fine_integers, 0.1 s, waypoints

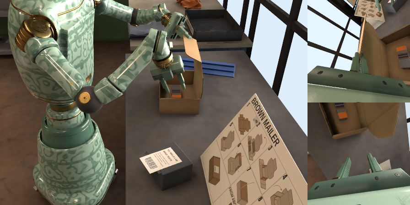R 583 -183 186, 30 23 -93, 93 15 34, 50. L 581 125 257, 72 -64 -27, -43 -10 -90, 2. Base. Camera 736 -1193 794, -19 81 -55, 97 23 0
58297,-18331,18564,19102,23151,5701,4978,58057,12453,25653,-13094,18955,-16916,236,0,0,0

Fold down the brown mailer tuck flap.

58299,-18234,18526,19161,23101,5629,4978,57602,12434,24045,-9375,17394,-17089,10,6,3,-2
